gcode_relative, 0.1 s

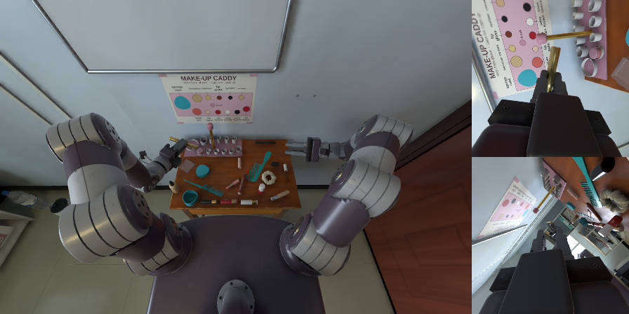R 451 -229 932, 25 94 -24, -64 -3 -77, 23. L 454 224 957, 90 -36 -26, -14 34 -93, 16. Base. Head 0 57. Camera 12 -1 1543, 54 0 -84, 0 -100 0

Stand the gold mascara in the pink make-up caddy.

T2 G91 G1 X5.3 Y-0.5 Z-2.7 A5.4 B-3.5 C-4.9 S1.0
